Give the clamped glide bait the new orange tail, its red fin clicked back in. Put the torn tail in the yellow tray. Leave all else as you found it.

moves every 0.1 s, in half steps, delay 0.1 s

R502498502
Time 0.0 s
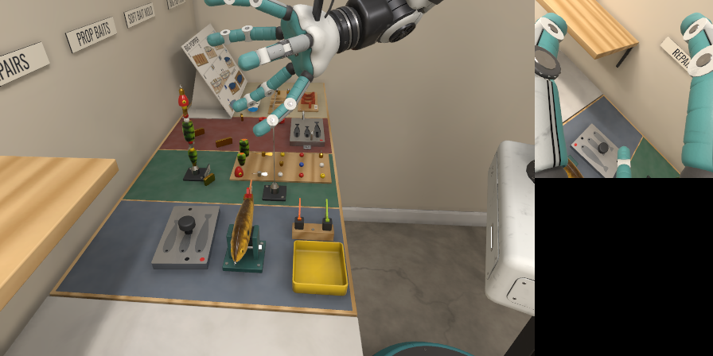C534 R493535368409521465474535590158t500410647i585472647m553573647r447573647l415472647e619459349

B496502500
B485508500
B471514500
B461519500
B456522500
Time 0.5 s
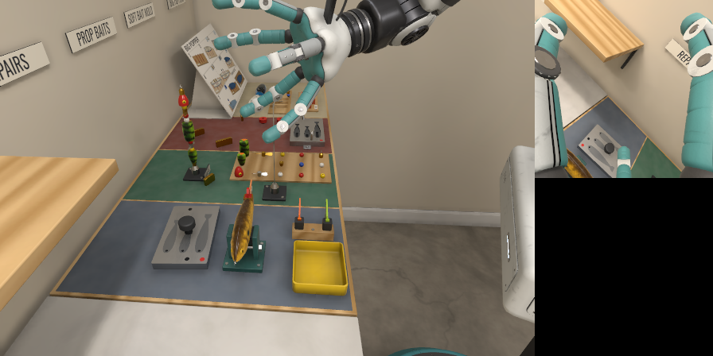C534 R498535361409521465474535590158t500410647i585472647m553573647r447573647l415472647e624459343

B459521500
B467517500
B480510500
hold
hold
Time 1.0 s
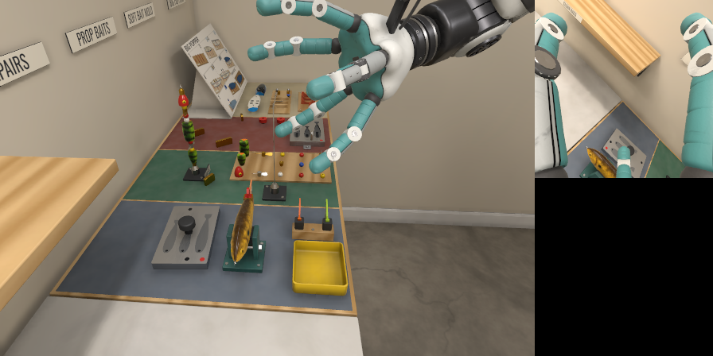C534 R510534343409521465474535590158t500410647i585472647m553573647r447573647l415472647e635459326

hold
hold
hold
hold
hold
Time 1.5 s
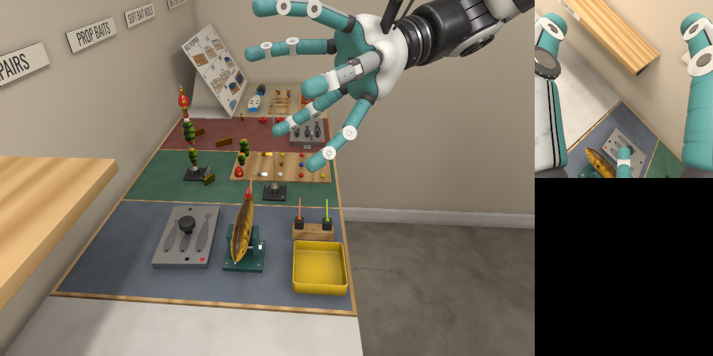C534 R508535345409521465474535590158t500410647i585472647m553573647r447573647l415472647e635459326

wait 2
Ri503499499l497499499
Ri512496494l488496494
Ri519494489l481494489
Ri516495490l484495490
Ri513496491l487496491
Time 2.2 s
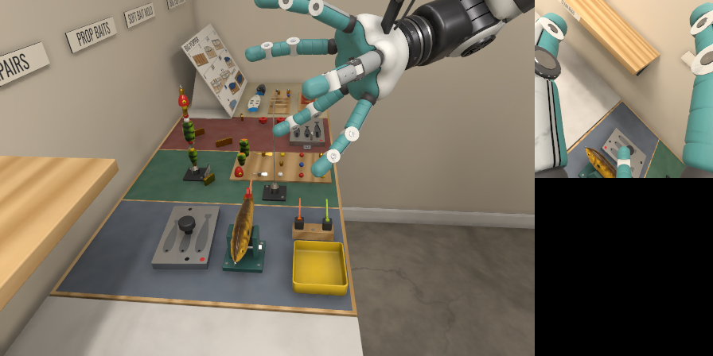C534 R509535345409521465474535590158t500410647i596469642m553573647r447573647l404469642e635459326

Ri510497492l490497492
Ri508497493l492498493
hold
Rt500501500i502499498m499499500r501499500l498499498
R502500504498500496500t500504500m497496500r503496500
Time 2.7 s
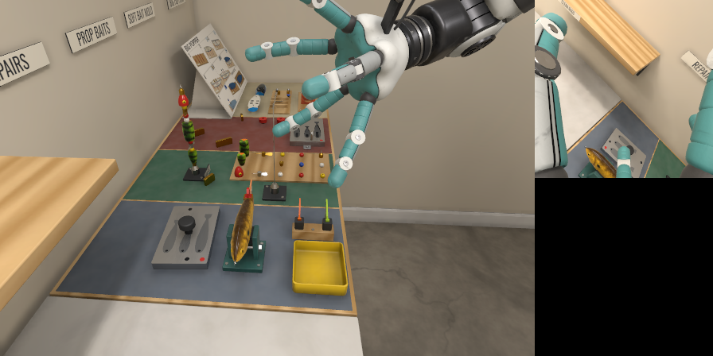C534 R509535345409521465474535590158t500410647i612463630m553573647r447573647l388464630e635459326

R499504510496502492500t500508500m496494500r504494500
R497510516497504486500t500510500m495493500r505493500
R495514520495504480500t500510500m494492500r506492500
R493516524491506477500t500508500m494492500r506492500
R490520528489508477500t500506500m494491500r506491500
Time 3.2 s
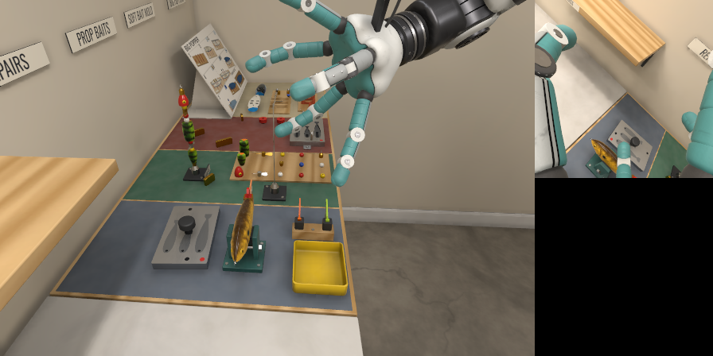C534 R508537347411530466480540589141t500422647i612463629m546564647r454564647l387463629e635459326

R490524532487510477500t500505500m494491500r506491500
R490524534487512477500t500506500m494491500r506491500
R490526534485514479500t500507500m493491500r506491500
R490526534483516483500t500507500m493491500r507491500
R490528536483518485500t500508500m493491500r507491500
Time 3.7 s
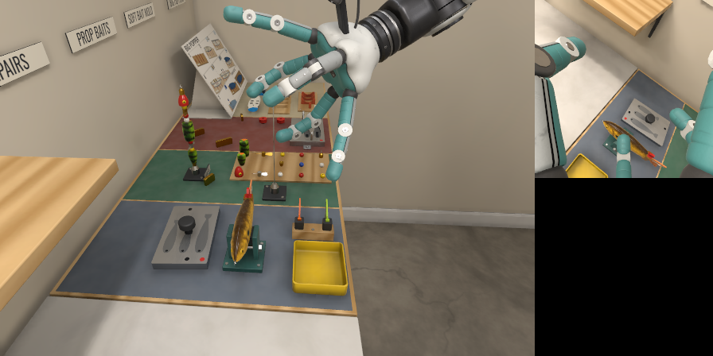C534 R504544355416544470498553585112t500432647i612463629m537550647r463550647l387463629e629459330

R490530538483518487500t500508500m493491500r507491500
R488530535483518489500t500508500m493491500r507491500
R490530536483518489500t500508500m493491500r507491500
R490530536480520491500t500509500m493491500r507491500
R490530536480520491500t500510500m493490500r507490500
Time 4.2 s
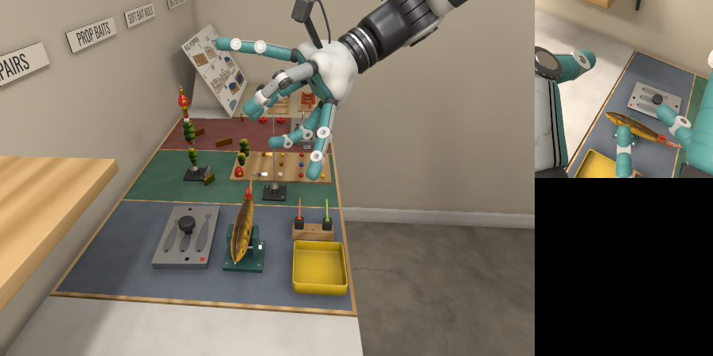C534 R501553365417550476519566573081t500445647i612463629m526537647r473537647l387463629e621460335

R490532536482520491500t500510500m493490500r507490500
R490532534482520491500t500511499m493490499r507490499
R492532532483518489500t500511499m493491499r507491499
R492530532483518487500t500511500m494491500r507491500
R492530530485518485500t500511500m497496500r503496500
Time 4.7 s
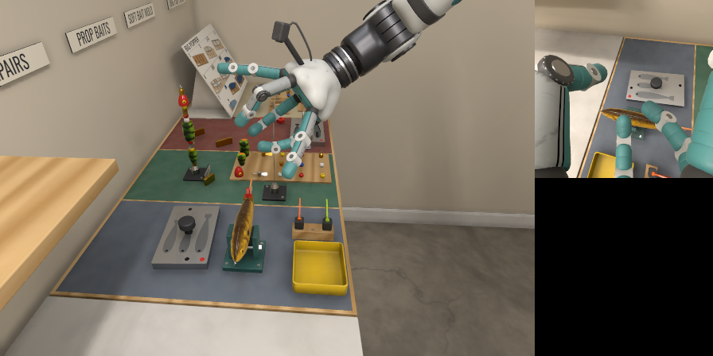C534 R497562375418555482537575555046t500461646i612463629m516522647r484522647l387463629e613463342

R492530528485518483500t500511500m497496500r503496500
R493528526487518483500t500511500m498497500r502497500
R493526524489518481500t500505499m498497499r502497499
R495526520489516479500t500514492i497501503m491487492r509487492l503501503
R495526520489516479500t500502500i501500500m500499500r500499500l499500500
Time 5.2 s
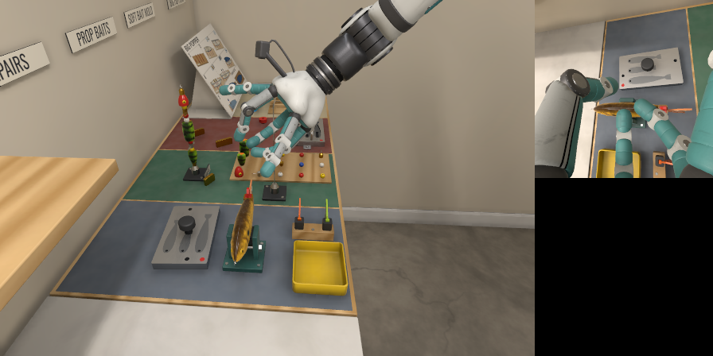C534 R495571382425565487557573537025t500477646i612463629m511516647r489516647l387463629e607465346

R495526518491514477500t500500503
R495524518493514476500t500497504i501500499l499500499
R495522516495516476500t500509495i499501501m495494496r505494496l502501502
R495522514495516476500t500501500i502500498m500501500r500501500l500499500
R497522512495514476500i503499497l499500499
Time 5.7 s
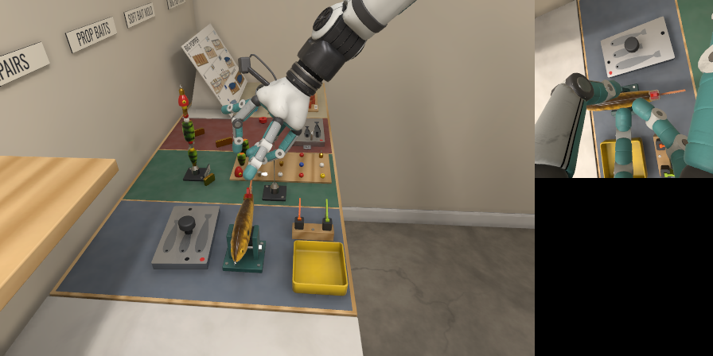C534 R493579387439579491576561523016t500483645i611464631m510513646r490513646l388464630e600468349

R497522512495514476500l499500499
R497522510497514476500t500498501r498502501
R497520510497512476500l498499498
R500518508497512474500
R500520508499514474500
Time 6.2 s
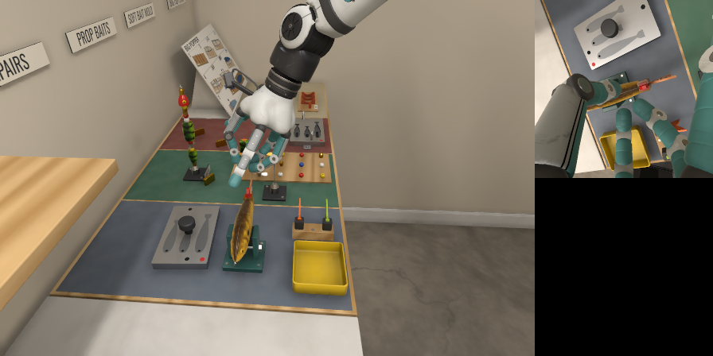C534 R492586390458591494590542510020t500481647i612464630m510514646r489515646l389464631e592473351

R498520506501514474500l499500499
R498518504499512474500
R500518504499512474500
R500520504501512474500
R500518502501510476500l498499498
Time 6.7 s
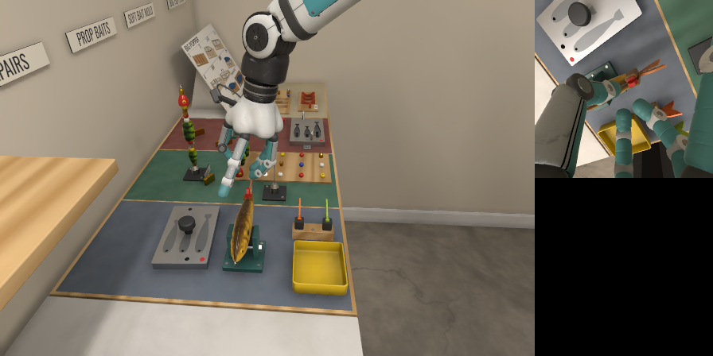C534 R491592392481598498598519499021t500481647i612464630m510515646r489515646l388464630e583480353

R502514502501508478500
R502510500501506484500
R502508500501504490500l500500499
R502504500500502494500
hold
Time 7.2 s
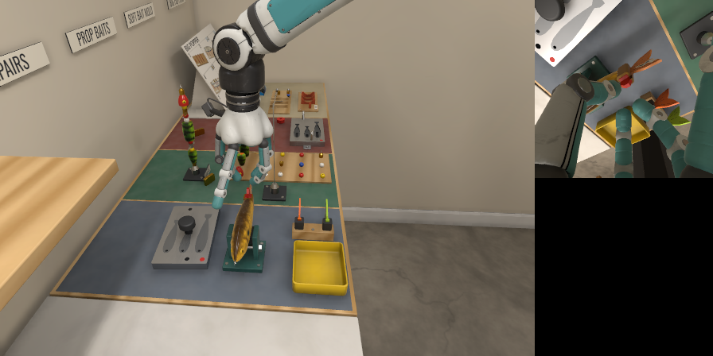C534 R491596392499600500600501492021t500481647i612464630m510515646r489515646l387463629e575487354

hold
Rl500500501
hold
Rl500500501
R504496502
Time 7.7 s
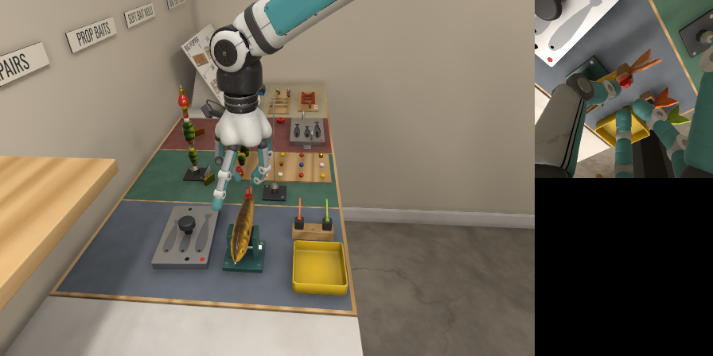C534 R491596392500600500600500492021t500481647i612464630m510515646r489515646l387463629e575488354

hold
Rl499500499
R504498500
hold
Rl498499498
R504502502
R504514504
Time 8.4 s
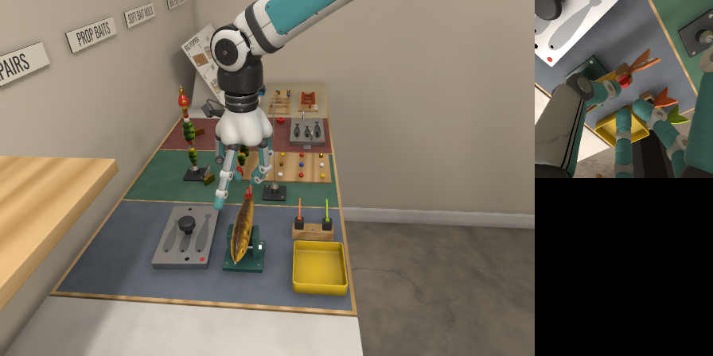C534 R492596392500600500600500492021t500481647i612464630m510515646r489515646l389464631e575487354

R504526504
R504530502
R504528502
R502524502
R502514500
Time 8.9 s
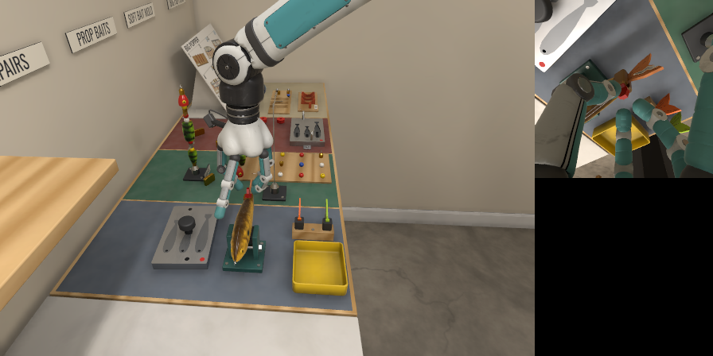C534 R492602393500600500600500492021t500481647i612464630m510515646r489515646l387463629e573490355

R502506500
R504500500
hold
hold
R502498500500502500500t500503500i501500499m499498500r501498500
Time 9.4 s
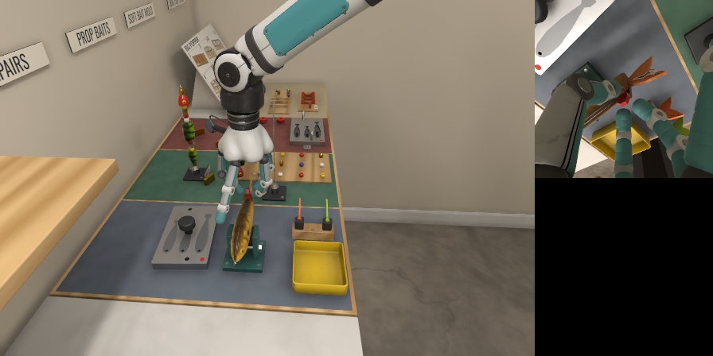C534 R492605393500600500600500492021t500481647i612464630m510515646r489515646l387463629e572491356

R502498500500504500500t500505500m498497500r503497500
Rt500505500m498497500r503497500
Rt500505500m497496500r503496500
Rt500505500i502499498r503496500
Rt500505500m497496500r503496500
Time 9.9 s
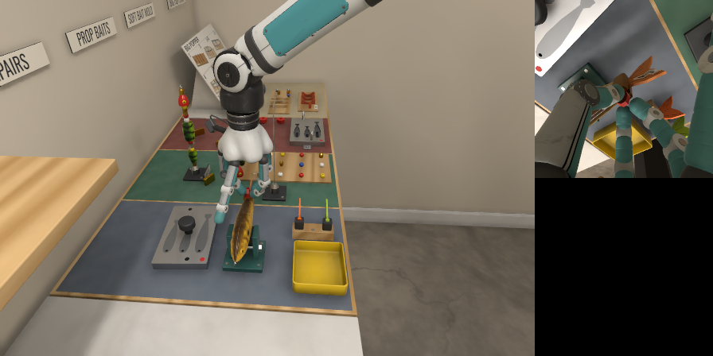C534 R492605393500600500599500490010t500488647i611464631m508511647r492511647l387463629e572491356

Rt500506500m497496500r503496500
Rt500500499m497496500r504495500
R504498500t500501499r502498500
Rt500516490i499500501m492490491r508489491l502501501
R502498500t500529480i496501503m485481482r515480481l504501504
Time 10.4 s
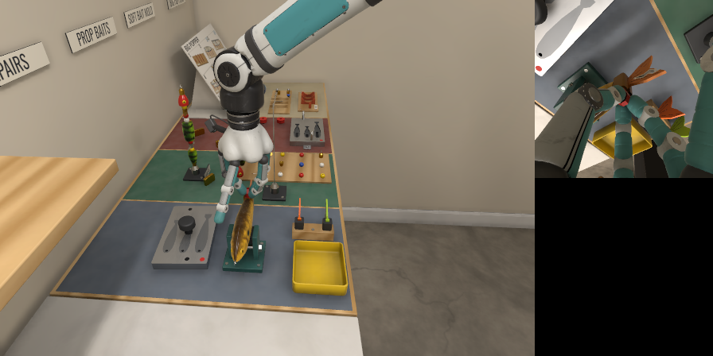C534 R492604393500600500599500490004t500489647i612464630m507508648r494508648l387463629e572491356

Rt500536470i493502506m481475474r520475473l507502506
R504492500t500534471i494502505r519475474l507502505
R504486500i494502505l506502505
R504480500i494502505r518475475l506502504
R504472500i494502504l506502504
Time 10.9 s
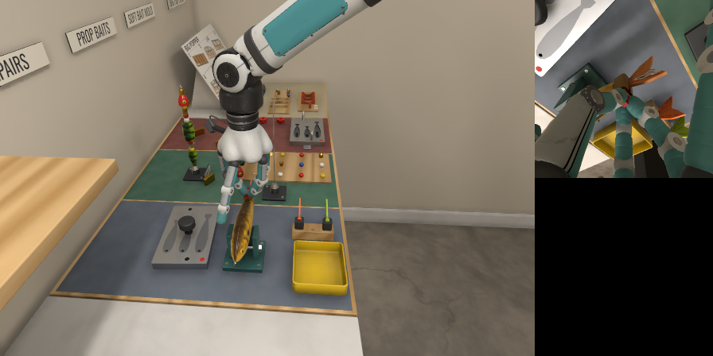C534 R492604393500600500599500490001t500493646i604466637m506507646r495507646l397466637e572491356

R504478500
R502484502i497501502l505502503
R502486502i495502503l505502503
R502486500
Ri497501502l504501502
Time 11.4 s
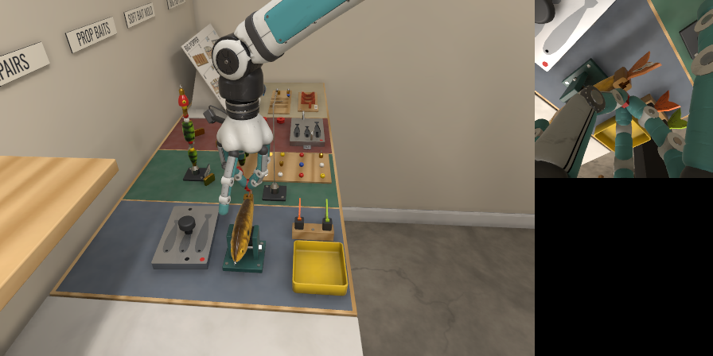C534 R492599393500600500599500490001t500493646i596469642m506507646r495507647l405469643e574489355

Ri497501501
hold
Rl503501501
R506498500t500531474i496501502m483477478r517477478
R524494497500494500500t500526480i495502502m485481483r514480483l504501502
R546494495500488500500t500521485i494502503m488485487r511485487l504502502
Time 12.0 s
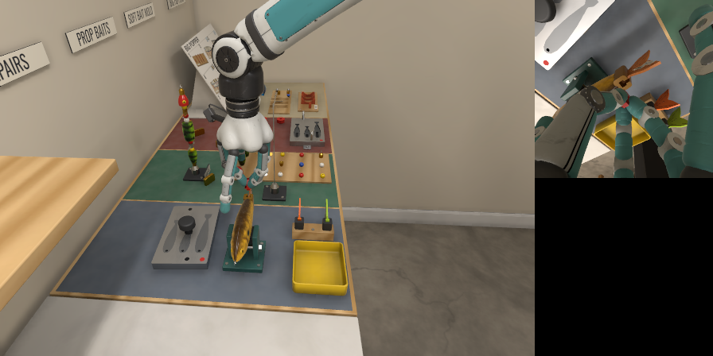C534 R492599392500600500600500490001t500493646i591471644m506507646r495507647l410471645e574488355

R574500494500480502500t500515491i495501502m491490492r508489492l504502502
R599510493500472500500t500510495i498500501m494493495r505493495l502501501
R608516502500468500500t500508496i501500500m495494496r504494496l499500500
R607524514500466500500t500507496i502500499m496495496r504495496l498499499
R601530530498464498500t500506497i503499498m497496497r503496497l497499498
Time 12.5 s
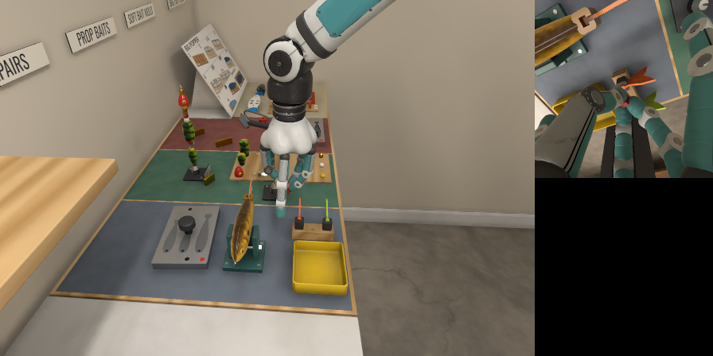C534 R515601392500600500599500514003t500492647i587472646m506508647r494508647l413472646e586478353

R590536545498464498500t500505497i505498497m497497497l495498497
R573542562500462500500i507497496m497497498r502496498l493497496
R556548573500462500500t500504498i508497496r502497498l492497496
R536558574500466498500i508498496m498497498l492498496
R520564567500472500500i507498496l493498496
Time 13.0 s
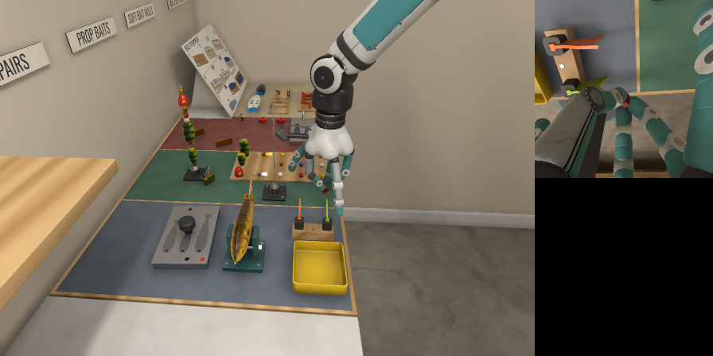C534 R535613407500600499588500547004t500491647i595469642m506509647r494509647l404469642e591477361

R510560543500482500500i505498497l495498497
R507548518502492500500i504499497l496498497
R502532502i503499498l497499498
R502518498t500504498i503499498m498497499l497499498
R500508500
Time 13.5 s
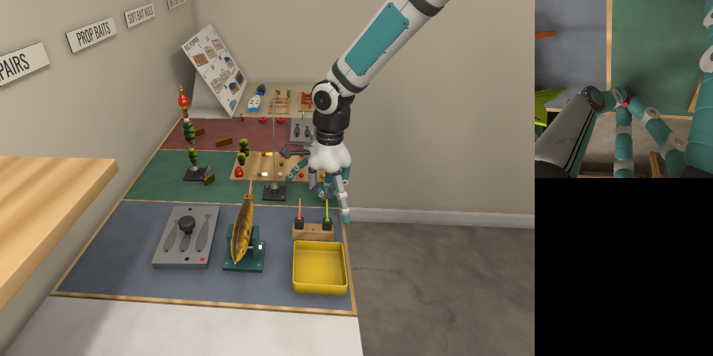C534 R537626415501600499582500557005t500491647i602467637m507509647r494509647l397466637e586487370

hold
Ri501500499l499500499
R502500498
Rt500503498
R504500498504500504500
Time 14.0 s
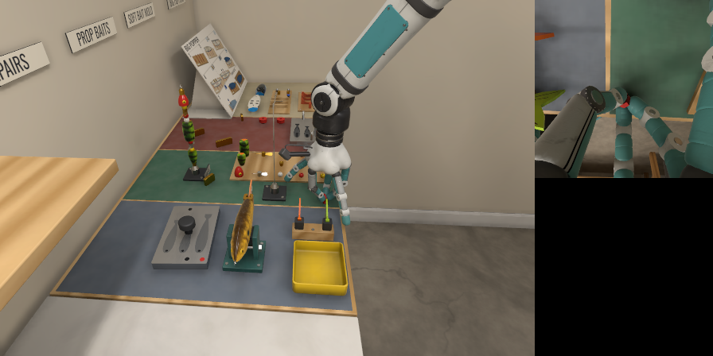C534 R537627415501600499582500557004t500491647i604466636m507509647r494509647l395466636e586487371

R504500496506500506500
R504500496504500504500
Rm498498498
hold
hold
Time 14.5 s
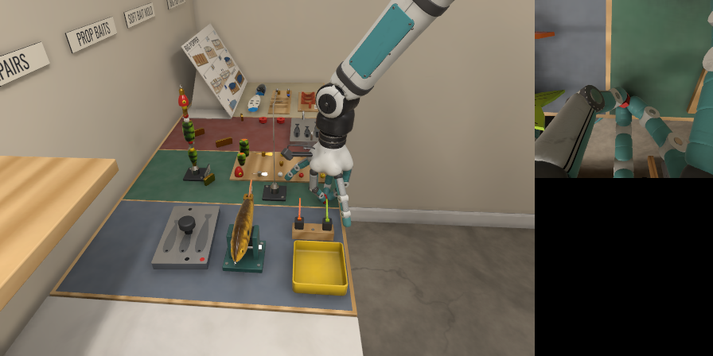C534 R537627415498600502582501557004t500491647i605466636m507509647r494509647l395466636e587486370

Rt500502499m499499499r501499499
Rt500499500m500500501r499500500
hold
Rt500499500m500501500r499501500
Rt500499500m500501499
Rt500499500m501501499r499501500
Rt500495500m503504500r498504500
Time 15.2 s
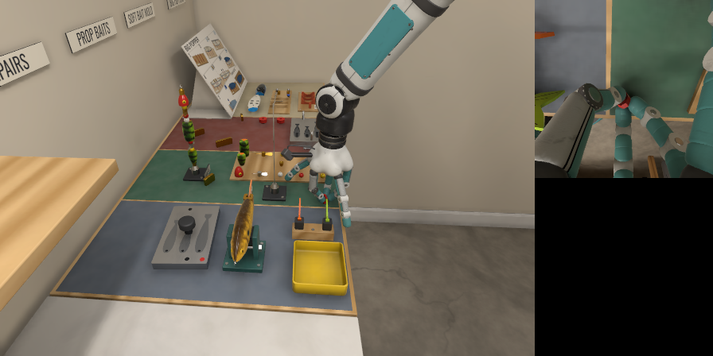C534 R537627415498600502582501557008t500489647i605466636m507510647r492510647l395466636e587486370

Rt500492500i504499497m504506500r496506500l496499497
Ri506498495m503504500r497505500l494498495
Ri506498495l494498495
Ri504498496r500501500
Ri503499498l498499498
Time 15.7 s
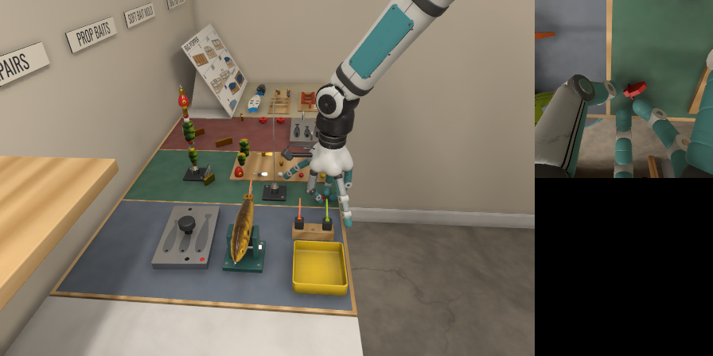C534 R537627415498600502582501557021t500481647i610465632m511515647r489515647l390464632e587486370

hold
R502496500l499500499
R502486500l499500499
R502470498
R501456486500506500500
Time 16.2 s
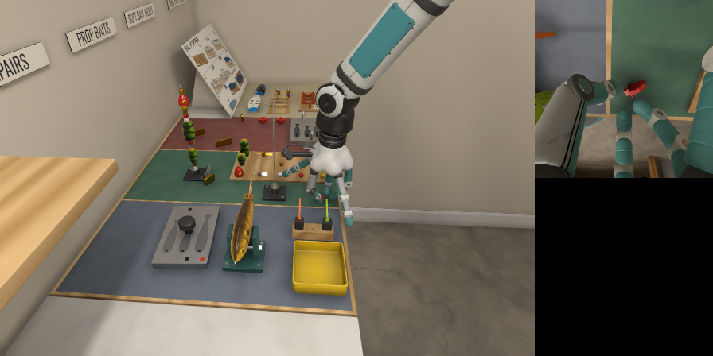C534 R537626415498600502582501557022t500481647i613463629m511515647r489515647l388464629e587485369

R498450464498514500500
R487446443494522500500
R474444428492532500500
R456446427492536500500
R437450434490538499500
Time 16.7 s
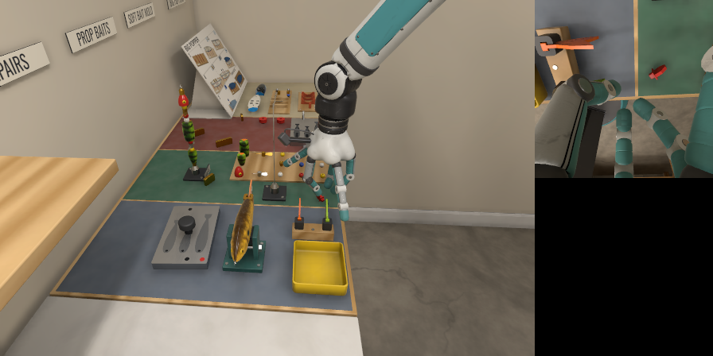C534 R534613404498600499591502542022t500481647i613464629m511515647r489515647l387464629e591477360

R421454452490538497500
R409462471490536497500
R402472491490534497500
R397480512492532498500
R404494529494528498500
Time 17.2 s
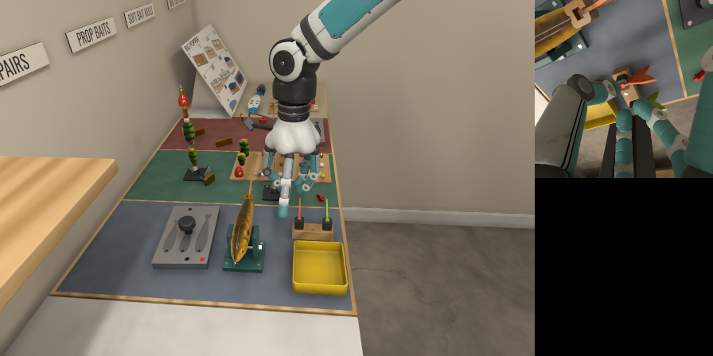C534 R511602392499600492600502509022t500481647i613464629m511515647r489515647l387464629e584480356

R422510540494522500500
R448526537496516500500
R477536525
R493536510500502502500
R502532502
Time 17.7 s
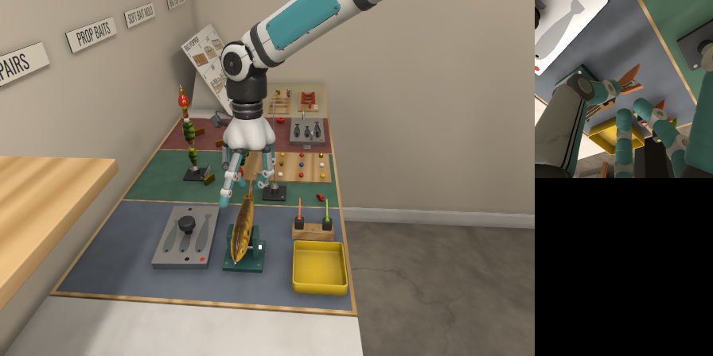C534 R493606400500599488600499491022t500481647i613464629m511515647r489515647l387464629e572496363

R502522502
hold
hold
hold
R504498500
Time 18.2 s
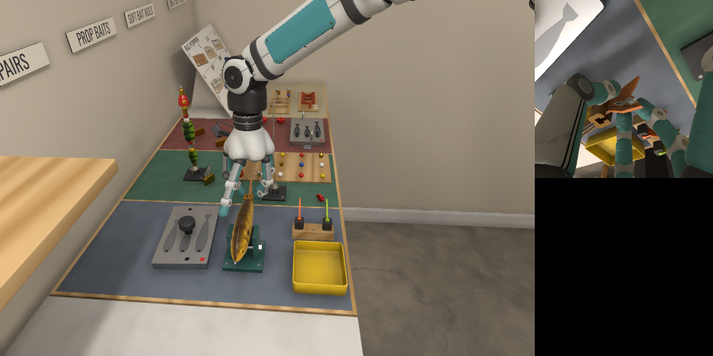C534 R492611400499599488600500490022t500481647i613464629m511515647r489515647l387464629e570498364

Rt500505500m497497500r502496500
R504498498t500506500m496495500r503495500
Rt500506499r503495499
Rt500507499m496495499r504495499
R502498500m496495499r504495499
Rt500505500m496495500r503496500
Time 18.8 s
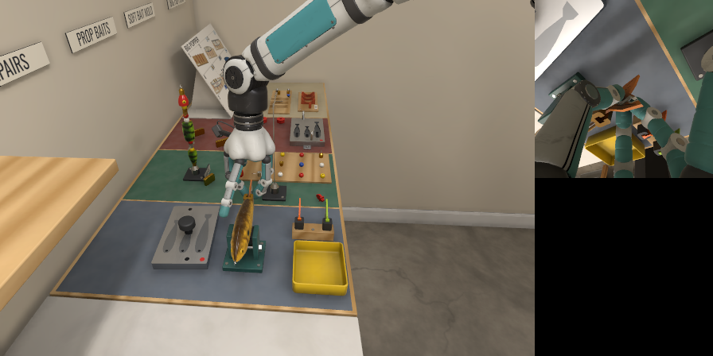C534 R493611400499599488600500491009t500489647i613464629m507510647r492510647l387464629e570498364

Rm496494501r504496500
Rt500501499m498498499r504496501
Rt500506496i499500501m495495495r504495496l502500502
Rt500511493i496501503m493491491r507492492l505501504
Rt500514491i493502506m491489490r508490490l506502505
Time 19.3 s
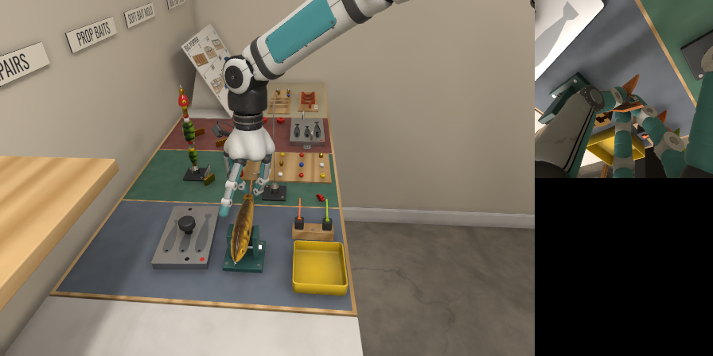C534 R493611400499599488600500491003t500491647i612464630m506507648r494507649l388464629e570498364

Rt500513492m491490492r508491492l506502505
R502490500i494502505r508490492l506502505
R502476500i494502505m492489492l506502505
R504464500i494502505l506502504
R504460500i495502504l506502504
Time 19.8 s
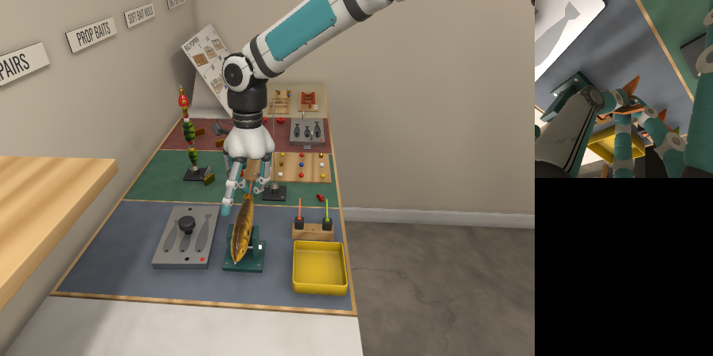C534 R492609400499599488600500490001t500493646i604466637m506507647r494507647l397466637e571497363

R512464497500498502500i498501501l506502504
R527474489500496504500m491489492l507502504
R545484474498494508500l507502504
R565496453497490514500
R572506436499486518500r508491493l504502502
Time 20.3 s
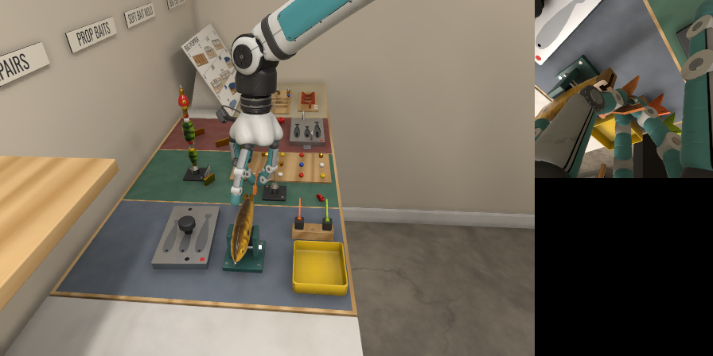C534 R498602397496599487600503493001t500493646i596469643m506507647r494507647l406469643e577488360

R570518426499486520500
R561528419499486520500
R555534417499486520500
R549536419499486520500
R544538420499486518500
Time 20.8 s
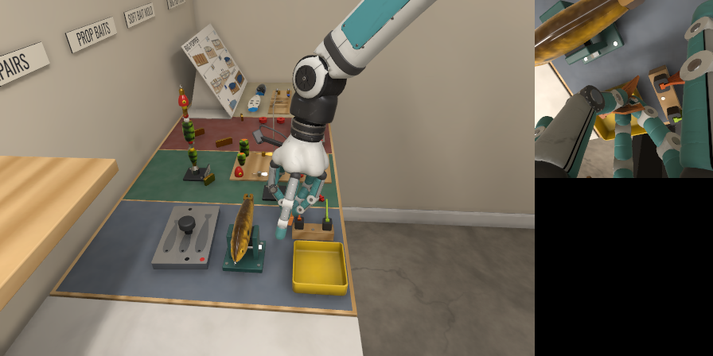C534 R514607377479597485597522506001t500493646i595469643m506507647r494507647l410471645e590475351

R540532432499488516500
R531522452499492512500
R520512473500494508500
R509504490
hold
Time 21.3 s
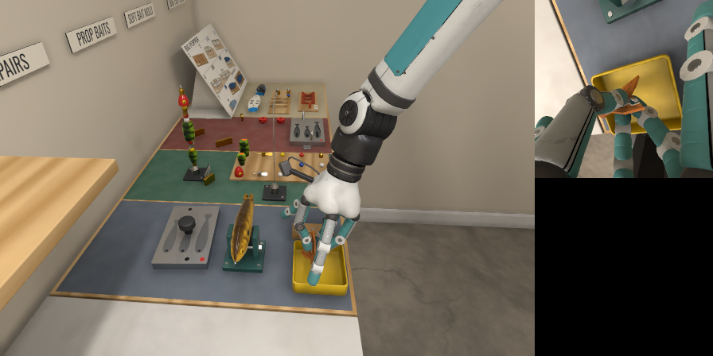C534 R523615361469593483593534515001t500493646i595469643m506507647r494507647l410471645e593472347

hold
R504516500
R504534500
R502536500
R502526500
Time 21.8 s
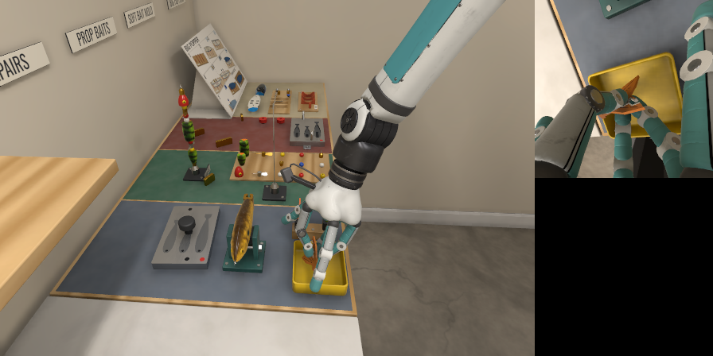C534 R523619361468593482593534515001t500493646i595469643m506507647r494507647l410471645e590474349

R504512500
hold
hold
hold
Rt500509495i504499498m493491494r506493495l501500500
